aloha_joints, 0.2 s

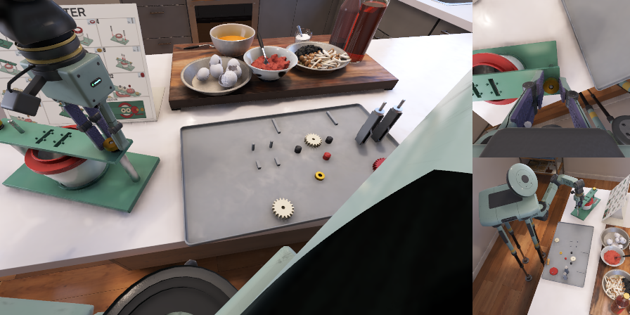R joints -54 107 54 115 57 112 165, 571 -48 150, 0 0 -100, -85 -52 0, 27. Torso joints 612. Base. Head -40 50. Camera 215 -49 422, 49 -41 -77, -64 -76 0
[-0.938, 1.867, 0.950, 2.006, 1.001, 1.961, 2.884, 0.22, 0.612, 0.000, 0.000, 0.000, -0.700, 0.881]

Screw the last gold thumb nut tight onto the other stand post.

[-0.937, 1.870, 0.948, 2.002, 0.999, 1.964, 2.885, 0.31, 0.613, 0.000, 0.000, 0.000, -0.699, 0.881]
